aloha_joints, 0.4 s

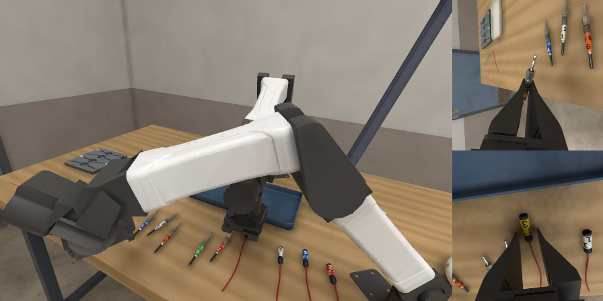R joints 59 43 68 66 90 3, 273 58 15, 2 3 -100, -83 56 0, 28. L joints 10 46 63 40 43 47, 546 67 104, 21 -78 -59, -30 52 -80, 8. Camera 446 488 426, -22 -89 -40, -98 21 5
[0.171, 0.809, 1.102, 0.706, 0.744, 0.821, 0.11, 1.031, 0.758, 1.194, 1.153, 1.573, 0.049, 0.37]

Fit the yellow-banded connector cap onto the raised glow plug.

[0.171, 0.809, 1.102, 0.706, 0.744, 0.821, 0.00, 1.031, 0.759, 1.206, 1.141, 1.572, 0.049, 0.28]
